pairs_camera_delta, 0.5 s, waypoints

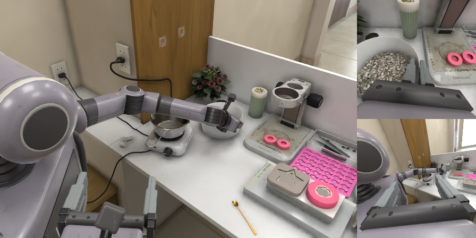R -94 102 465, 0 -52 85, 100 8 5, 94. L 242 18 1236, 58 14 80, 64 53 -56, 12. Camera 802, 0 -81 -58

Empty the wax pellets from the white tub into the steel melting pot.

R: position x=-1 y=+0 z=-1 rotation rx=+0.0 ry=+0.0 rz=+0.0 | L: position x=-14 y=-56 z=-80 rotation rx=-3.9 ry=-2.0 rz=-8.8 grip=-12
